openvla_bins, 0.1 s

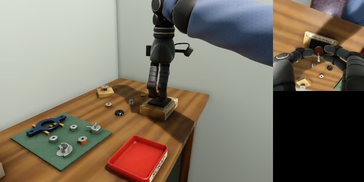R 76 11 606, -1 93 37, -28 35 -89, 29, tips 0 -26 159, 15 25 160, -15 25 160. Base. Camera 289, 1 -93 -37

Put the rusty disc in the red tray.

128 128 128 128 128 128 37 128 128 128 128 127 128 128 127 128 128 128 128
